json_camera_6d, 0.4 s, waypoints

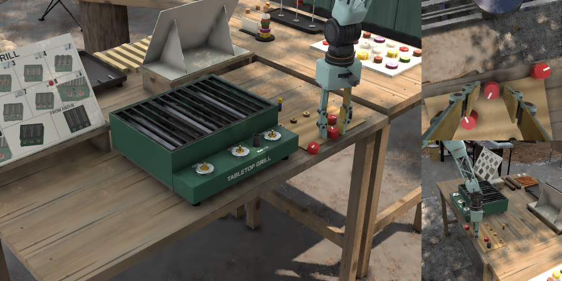R 402 -41 2022, 1 86 51, -93 20 -30, 57. Base. Camera 1043, -2 -86 -51
{"arm": {"position": [0.402, -0.041, 2.022], "rotation": [0.358, 0.474, -0.805, -0.934, 0.195, -0.300], "gripper": 0.057}, "base": [0.000, 0.000, 0.000]}

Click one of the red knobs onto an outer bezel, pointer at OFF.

{"arm": {"position": [0.402, -0.041, 2.023], "rotation": [0.358, 0.472, -0.806, -0.934, 0.195, -0.300], "gripper": 0.013}, "base": [0.000, 0.000, 0.000]}
